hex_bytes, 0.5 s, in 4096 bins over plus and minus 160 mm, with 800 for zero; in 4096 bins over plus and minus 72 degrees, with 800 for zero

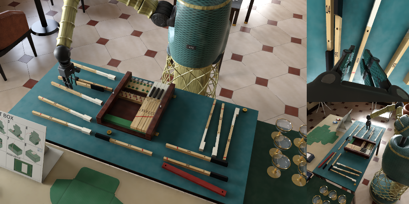R -478 1183 1246, 0 100 1, -46 1 -89, 26. Base. Camera 2050, 2 73 68, 100 -2 0

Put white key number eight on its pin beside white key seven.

7898629367F97F380EC56800800800
